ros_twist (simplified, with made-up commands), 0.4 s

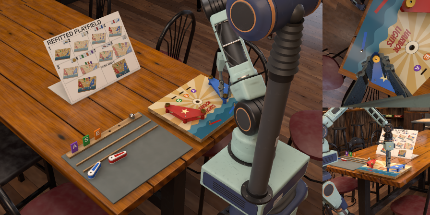R 386 -358 88, 0 1 -100, 71 70 0, 20. Base. Camera -446 907 1154, 55 -57 -61, -72 -69 0

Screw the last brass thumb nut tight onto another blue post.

twist: {linear: {x: 0.000, y: 0.000, z: 0.000}, angular: {x: -0.01, y: -0.01, z: -2.18}}
gripper: {position: 0.014}
cmd_vel: {linear: {x: 0.000, y: 0.000}, angular: {z: 0.000}}
